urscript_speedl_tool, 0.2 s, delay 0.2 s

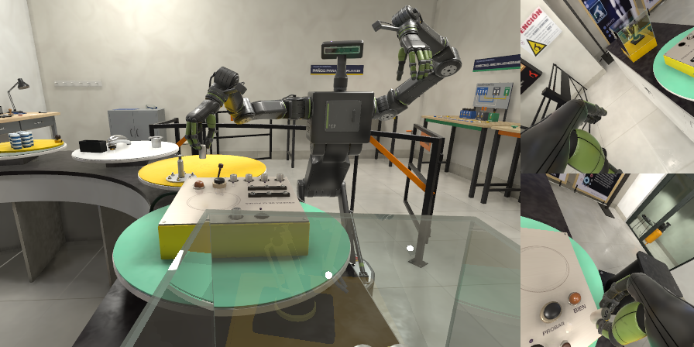R -177 168 929, 0 100 0, -76 0 -65, 15, tips 15 32 124, 23 62 125, 7 62 125, -10 43 56, -22 42 51. L 484 -39 1056, 0 100 0, -1 0 100, 96, tips 15 12 123, 21 -106 124, 4 -106 125, -13 -107 122, -28 -104 102. Base. Camera 464, 0 27 96, 100 0 0

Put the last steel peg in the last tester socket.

speedl(in_tool([0.002, -0.001, -0.001, 0.00, 0.00, 0.00]), a=5) # right
rq_move(254) # right
set_thumb([0.000, 0.000, 0.000]) # right
set_index([0.000, 0.000, 0.000]) # right
set_middle([0.000, 0.000, 0.000]) # right
set_ring([0.000, 0.000, 0.000]) # right
set_little([0.000, 0.000, 0.000]) # right
speedl(in_tool([-0.003, -0.001, 0.000, 0.00, 0.00, 0.00]), a=5) # left
rq_move(0) # left
set_thumb([0.000, 0.000, 0.000]) # left
set_index([0.000, 0.000, 0.000]) # left
set_middle([0.000, 0.000, 0.000]) # left
set_ring([0.000, 0.000, 0.000]) # left
set_little([0.000, 0.000, 0.000]) # left
set_base([0.244, 0.094, 0.16])
